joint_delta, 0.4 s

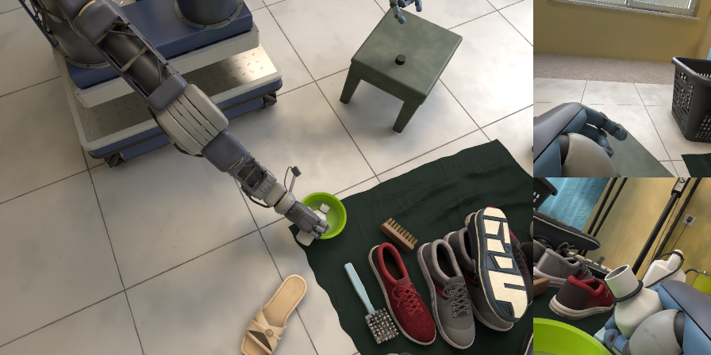R joints -18 100 17 74 -8 -66 7, 741 204 79, 45 51 -74, 83 8 56, 0, tips 13 35 100, 18 42 102, 5 35 100, -9 38 99. L joints 109 54 33 133 -14 -54 37, 393 598 350, 79 21 -58, 26 -97 0, 32, tips 13 -9 104, 13 -70 105, 6 -37 62, -8 -34 55. Torso joints 10. Camera 912 -46 1015, -36 17 -92, 42 91 0

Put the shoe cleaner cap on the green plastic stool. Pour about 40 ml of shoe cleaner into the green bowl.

R455498463492582479364500t500524487i499484491m500498498r500498499 L500500500499500500499501t500500500i500500500m500500500r500500500
